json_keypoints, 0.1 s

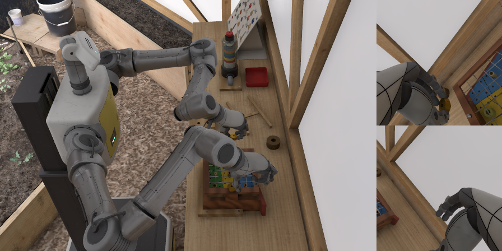R 612 -384 342, 0 0 -100, 94 34 0, 66, tips 12 10 134, 25 92 135, 7 92 135, -11 43 71. L 580 -51 204, -2 34 -94, -100 -4 0, 18, tips 16 -33 134, 26 -69 136, 6 -66 135, -11 -47 60. Base. Camera 517 -1118 1268, -7 73 -69, 100 3 -7
{"right": {"points": [612.4, -385.0, 462.2, 571.9, -399.2, 342.2, 652.2, -369.8, 342.1], "thumb": [12.0, 10.1, 133.8], "index": [25.2, 91.8, 135.4], "middle": [6.7, 91.8, 135.0], "ring": [-10.9, 43.5, 71.1]}, "left": {"points": [581.6, -91.6, 317.2, 560.4, -51.7, 204.4, 598.7, -50.0, 204.3], "thumb": [15.7, -33.0, 134.0], "index": [26.1, -69.2, 135.6], "middle": [6.3, -66.0, 135.1], "ring": [-10.7, -47.1, 60.2]}, "base": [0.0, 0.0, 0.000]}

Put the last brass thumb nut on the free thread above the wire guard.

{"right": {"points": [612.2, -384.6, 462.2, 571.7, -399.0, 342.2, 652.2, -369.5, 342.2], "thumb": [11.5, 9.8, 133.8], "middle": [6.7, 92.0, 135.0], "ring": [-10.9, 43.6, 70.8]}, "left": {"points": [573.9, -97.9, 303.1, 555.4, -55.3, 191.8, 578.5, -51.7, 191.8], "thumb": [15.7, -45.0, 131.0], "index": [25.1, -61.2, 133.6], "middle": [6.2, -61.9, 133.2]}, "base": [-0.1, 0.2, 0.000]}
